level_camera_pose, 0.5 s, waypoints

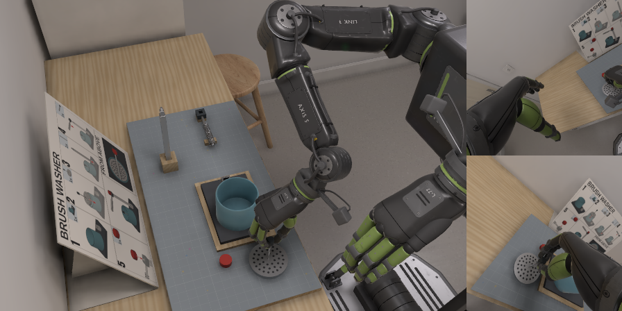R 87 898 563, -3 100 -1, -95 -3 -30, 9, tips 16 36 123, 23 60 125, 6 61 125, -10 41 57, -21 40 52. L 221 610 373, 0 100 0, 93 0 38, 96, tips 15 12 123, 21 -106 124, 4 -106 125, -13 -107 122, -28 -104 102. Camera 1010, 0 75 67, 100 0 0
R522725391497600499405497470009t500500500i500500500m500500500r500500500l500500500 L555652343500600500593500538096t500500500i500500500m500500500r500500500l500500500

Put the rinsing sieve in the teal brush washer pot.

R522712391497600499405497470000t500507498i500497499m500495498r499502499l500501499
